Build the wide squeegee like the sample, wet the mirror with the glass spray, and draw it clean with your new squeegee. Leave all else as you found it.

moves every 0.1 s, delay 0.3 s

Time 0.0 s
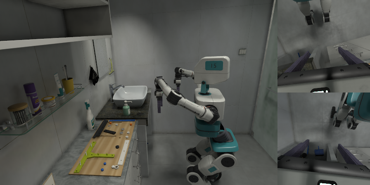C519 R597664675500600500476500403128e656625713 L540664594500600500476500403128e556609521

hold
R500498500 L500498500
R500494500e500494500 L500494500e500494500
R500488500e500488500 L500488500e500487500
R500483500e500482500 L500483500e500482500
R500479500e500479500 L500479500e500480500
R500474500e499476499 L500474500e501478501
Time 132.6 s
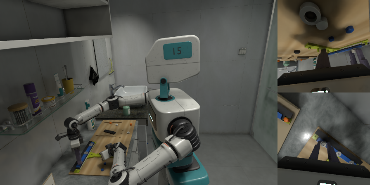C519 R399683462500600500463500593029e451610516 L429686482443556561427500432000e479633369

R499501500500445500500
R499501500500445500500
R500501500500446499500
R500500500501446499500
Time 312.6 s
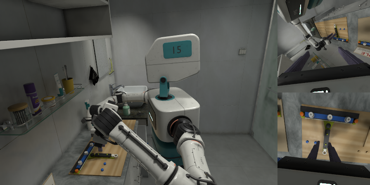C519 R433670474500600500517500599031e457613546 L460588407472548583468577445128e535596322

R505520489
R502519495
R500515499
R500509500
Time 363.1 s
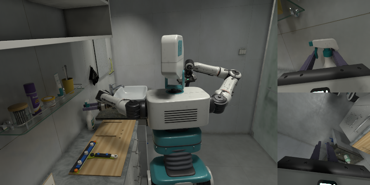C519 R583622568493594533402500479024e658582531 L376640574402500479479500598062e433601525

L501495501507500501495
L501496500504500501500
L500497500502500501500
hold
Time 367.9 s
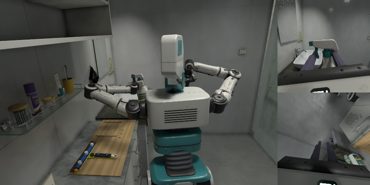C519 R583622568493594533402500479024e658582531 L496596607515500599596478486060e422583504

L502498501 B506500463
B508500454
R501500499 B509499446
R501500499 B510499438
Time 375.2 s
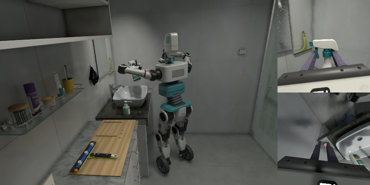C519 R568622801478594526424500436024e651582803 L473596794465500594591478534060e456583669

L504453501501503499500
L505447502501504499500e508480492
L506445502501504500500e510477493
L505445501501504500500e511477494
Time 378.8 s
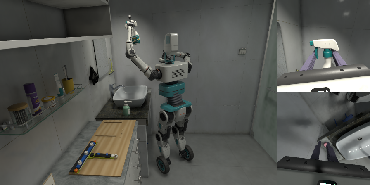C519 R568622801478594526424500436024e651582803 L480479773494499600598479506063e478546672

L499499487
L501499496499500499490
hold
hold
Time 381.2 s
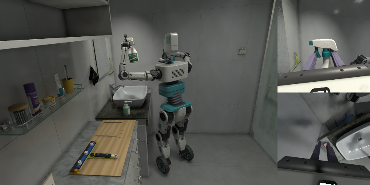C519 R568622801478594526424500436024e651582803 L477525739512500599597478488053e461592638

L503499522499500499500
L504499533
L505499543
L505499549500500499494
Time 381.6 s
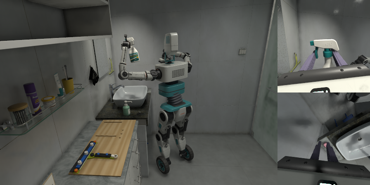C519 R567622801478594526424500436024e651582803 L477525741512500599597478488064e460591639

L506499551e497481526
L506498549e499479527
L505497544e500482526
L504498537500500499490
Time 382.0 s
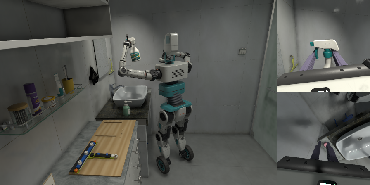C519 R567622801478594526424500436024e651582803 L480525761512500599597478488064e459585648

L503498524500499499490
L502497512500500499490
L501497503500500499500
hold
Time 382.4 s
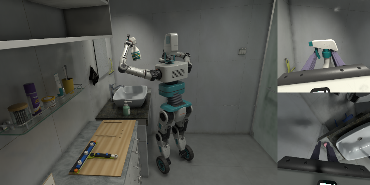C519 R568622801478594526424500436024e651582803 L482525780512500599597478488056e458577660

hold
L500499499500500500505
L501502499500500499508
L501507499500500499510
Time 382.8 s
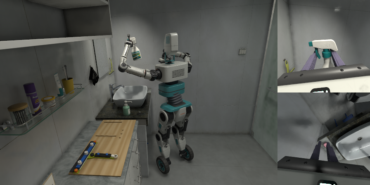C519 R567622801478594526424500436024e651582803 L482525782512500599597478489054e459576662

L500518499
L501530499
L500540499
L500546499
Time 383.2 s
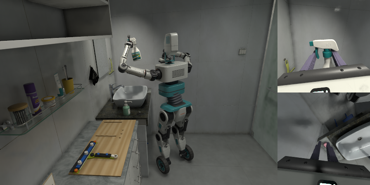C519 R568622801478594526424500436024e651582803 L482527782512500599597478488064e458577661

L501548500e500518481
L501548500
L501547499500500499496
L501548500499500499500
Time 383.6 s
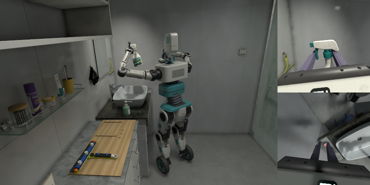C519 R567622801478594526424500436024e651582803 L482546782511500599597478489064e457586655

L501542500
L501535499
L502522499499501499490
L502511500499500499490
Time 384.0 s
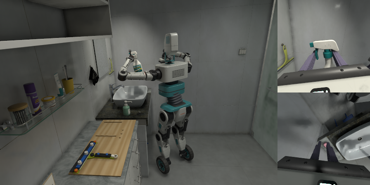C519 R567622801478594526424500436024e651582803 L482568782511500599597478489063e457594647

L502504500499500499490
hold
hold
L500498500500500499504
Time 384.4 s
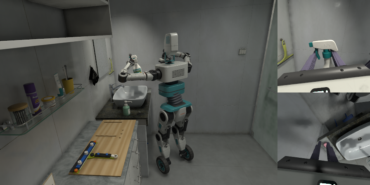C519 R567622801478594526424500436024e651582803 L482577782512500599597478489057e458598644

L498498500500499499500
L495499501500497499510
L489499501500492499500
L483499502499488499506
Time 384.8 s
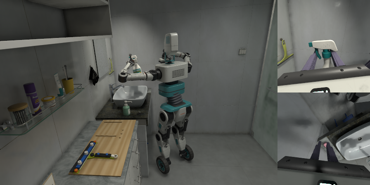C519 R568622801478594526424500436024e651582803 L482577782512500599597478489054e458598644

L478498502499485499500
L474498503500483499500
L473498502500482499500
L473498501500482499500
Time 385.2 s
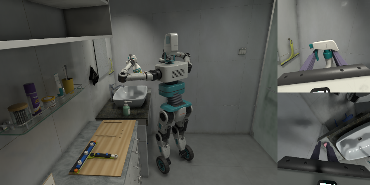C519 R568622801478594526424500436024e651582803 L476577782498500600598478502065e457598645

L476498501500484499500
L480498501500487499490
L486498500500491499490e498494509
L494498499501495499490e500493505
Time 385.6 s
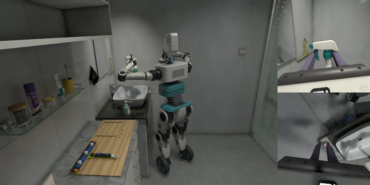C519 R568622801478594526424500436024e651582803 L464577784472500596594479527063e456597651

L498497499e500497502
hold
hold
hold
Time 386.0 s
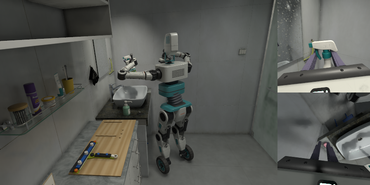C519 R567622801478594526424500436024e651582803 L459577784461499592590479538055e455594655

L502500500500500499490
L504503502
L510511506500501498500
L514519511500502499500
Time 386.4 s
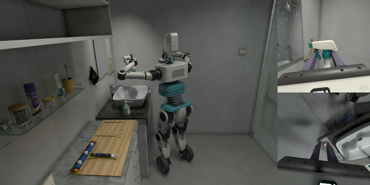C519 R567622801478594526424500436024e651582803 L459577784461499592590479538054e455595655

L520527515500502499500
L523532517499503499500
L522529515499503499500
L517522512499502499500
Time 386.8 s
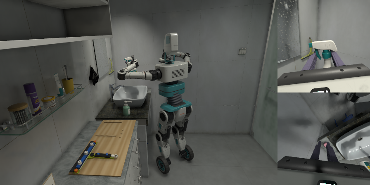C519 R568622801478594526424500436024e651582803 L463583787462499592590478537054e454595658

L511513507
L505505503500501499500
L502500501
hold
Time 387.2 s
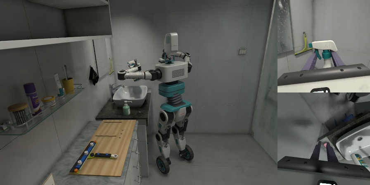C519 R568622801478594526424500436024e651582803 L472595794465500594591478534054e453599668

hold
hold
L500498499 B496500496
B490500489
B482500480
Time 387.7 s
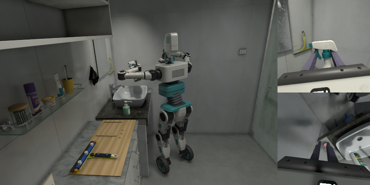C519 R567622801478594526424500436024e651582803 L473597794466500594592478533054e453599669

L503497499 B475501472
R502499499 B468501465
B462501458
B457502451
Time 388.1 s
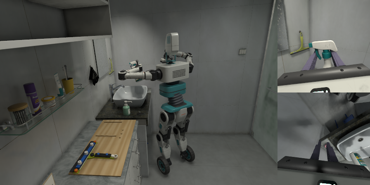C519 R575622797480594527421500439024e657582798 L480597795470500595593478530054e455599670

L502498499 B451503444
R501499499 B446503438
B441503434
B437504430
